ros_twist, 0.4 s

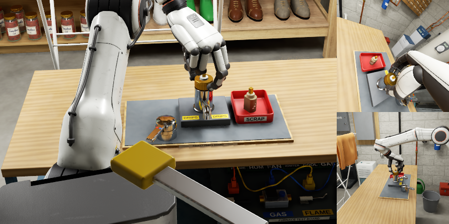R 594 -366 128, -2 1 -100, -84 -54 1, 47, tips 21 31 176, 34 99 178, 9 100 178, -14 61 79, -31 59 72. Camera -642 7 858, 82 -18 -54, -24 -97 -3

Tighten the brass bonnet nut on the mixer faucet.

twist: {linear: {x: -0.001, y: 0.001, z: -0.003}, angular: {x: 0.01, y: -0.01, z: 1.57}}
gripper: {position: 0.055}
thumb: {thumb_x: 0.000, thumb_y: 0.000, thumb_z: 0.000}
index: {index_x: 0.000, index_y: 0.003, index_z: 0.000}
middle: {middle_x: 0.000, middle_y: 0.006, middle_z: -0.001}
ring: {ring_x: 0.001, ring_y: -0.008, ring_z: 0.027}
little: {little_x: -0.001, little_y: -0.007, little_z: 0.022}
